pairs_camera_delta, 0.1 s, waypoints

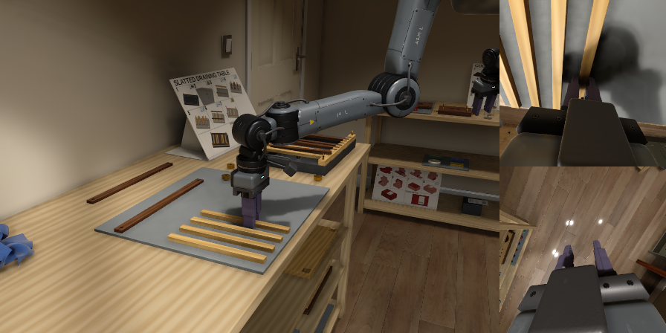R 855 -209 1621, 9 77 63, 96 -23 15, 40. L 4 122 1017, 0 95 32, 42 -29 86, 16. Base. Camera 469, 0 -95 -32

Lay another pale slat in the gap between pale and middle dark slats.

R: position x=+0 y=+0 z=+0 | L: position x=+0 y=-14 z=-5 rotation rx=+0.0 ry=+0.3 rz=+0.1 grip=-4 | base forward=+0 left=+0 turn_left=+0.0
